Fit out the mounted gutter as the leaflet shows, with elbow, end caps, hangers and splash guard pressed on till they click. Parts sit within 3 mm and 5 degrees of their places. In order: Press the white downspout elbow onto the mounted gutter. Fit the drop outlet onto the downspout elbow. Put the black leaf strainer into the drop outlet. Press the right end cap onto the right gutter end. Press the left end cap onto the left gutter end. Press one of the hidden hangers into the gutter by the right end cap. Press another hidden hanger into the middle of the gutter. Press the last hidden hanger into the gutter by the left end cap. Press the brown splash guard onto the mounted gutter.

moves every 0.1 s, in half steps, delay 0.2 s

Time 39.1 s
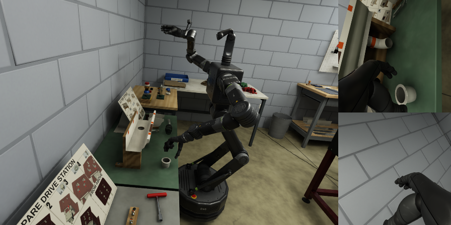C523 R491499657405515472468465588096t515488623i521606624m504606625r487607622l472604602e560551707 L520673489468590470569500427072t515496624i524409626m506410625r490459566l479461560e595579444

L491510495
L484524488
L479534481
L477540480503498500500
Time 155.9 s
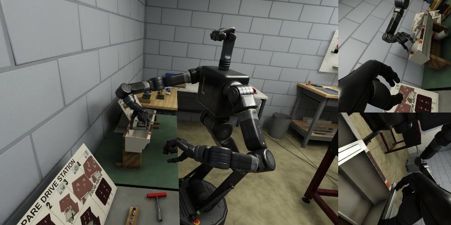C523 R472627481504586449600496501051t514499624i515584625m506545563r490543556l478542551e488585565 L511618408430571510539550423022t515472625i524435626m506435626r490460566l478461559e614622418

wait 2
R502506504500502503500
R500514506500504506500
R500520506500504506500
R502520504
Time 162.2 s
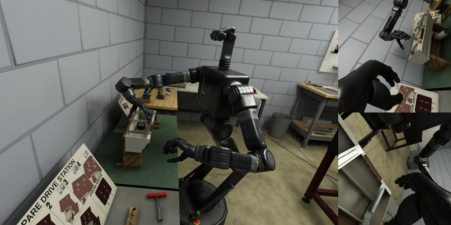C523 R469620483500586449600499498096t515488623i521606624m504606625r487607622l472604603e486582568 L511618408430571510539550423022t515472625i524435626m506435626r490460566l478461559e614622418

hold
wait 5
R501496517498504499500t500508502i500494501m500498500r500497500l499497502
R500496537497512495500t500514502i500488501m500492500r500492500l500493504
R496494568494522489500t500517502i500485501m500488500r500488500l500490505e497518591
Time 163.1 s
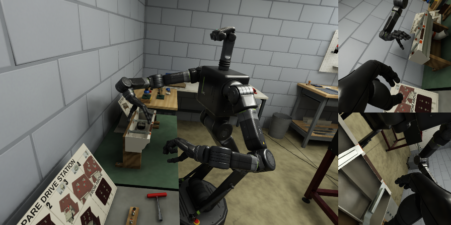C523 R469620483500586449600499498096t515488623i521606624m504606625r487607621l473602603e486582568 L511618408430571510539550423022t515472625i524435626m506435626r490460566l478461559e614622418

R496492592491532486500t500513500i500487500m500488500r500488500l500490504e504522623
R496492608490538484500t500510500i500488500m500488500r500488500l500490502
R497490612490538481500t500510500i500488500m500488500r500488500l500489501
R499492611492538479500t500513500i500488500m500488500r500488500l500491499
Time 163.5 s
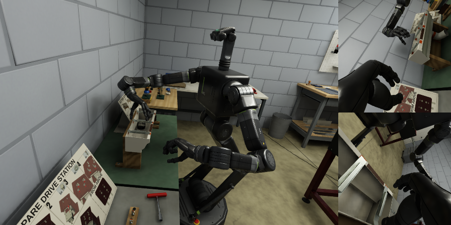C523 R468619492498585447599494487077t515502625i521592625m504597625r487597621l472594608e486586585 L511619408430571510539550423022t515472625i524435626m506435626r490460566l478461559e614622418

R498494608494538479500t500511500i500488500m500488500r500488500e546508620
R499496611497538479500t500509500i500488500m500488500r500488500l500493499e553498616
R500496612497536479500t500509500i500495500m500488500r500488500l500495500e559494608
R502500613499534480500t500503500i500496500m500495500r500495500l500494500e564492599
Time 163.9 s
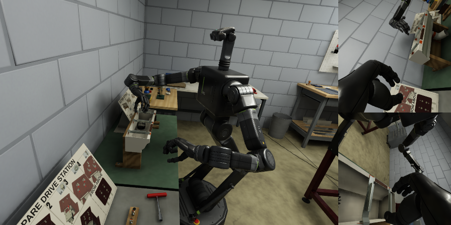C523 R467617518493582443588478458045t515517625i521575625m504581625r487581622l473578609e494590612 L511618408430571510539550423022t515472625i524435626m506435626r490460566l478461559e614622418

R504504610500534482500t500504500m500495500r500495500l500495500e567486591
R506508609503532481500t501502499i500497500m500499500e568476584
R507512607506530481500t501508498i500495499m500497499
R507520604507528483500t500502500i500499500m500499500
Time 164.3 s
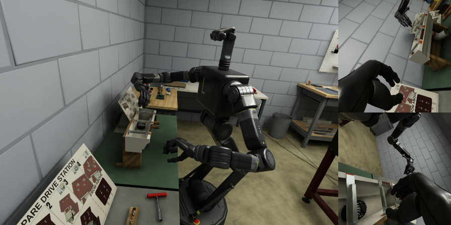C523 R467617541490583445570467437030t515524625i521568625m504571625r487570622l473572609e506588634 L511618408430571510539550423022t515472625i524435626m506435626r490460566l478461559e614622418

R508526603509528484500t500506499i500497499m500498499
R509530601512526486500t500497501i500502501m500499501
R511534600513524488500m500499500
R512540596512522489500
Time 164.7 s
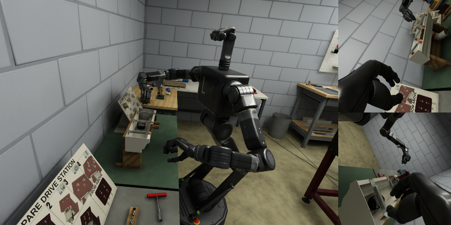C523 R468622564489586451551462422023t515529624i521565625m504568625r487568622l473570609e520582648 L511618408430571510539550423022t515472625i524435626m506435626r490460566l478461559e614622418

R513546594514520491500i500501500
R511552590517516493500
R513558588518514495500
R514562584518514495500
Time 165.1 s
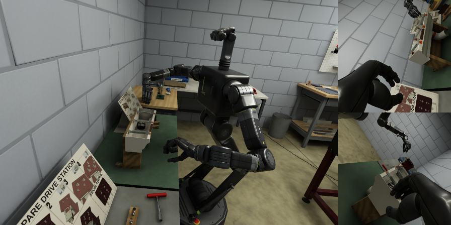C523 R471630584489591461534466412025t515527624i521567626m504567625r487568622l473570609e531575655 L511618409430571510539550423022t515472625i524435626m506435626r490460566l478461559e614622418

R514566581518514497500
R513568578518512500500
R513570576518510500500
R513572573517508502500
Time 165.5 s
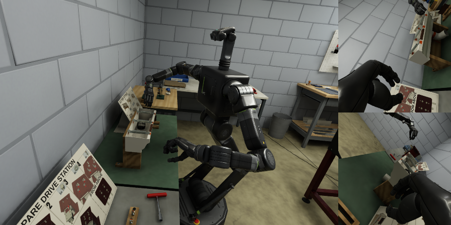C523 R473643603488596474524477406026t515526624i521567626m504567625r487568622l473570609e536570658 L511618409430571510539550423022t515472625i524435626m506435626r490460566l478461559e614622418

R513576573519508503500
R513578570517506505500
R513576564517506505500
R510558549513504503500
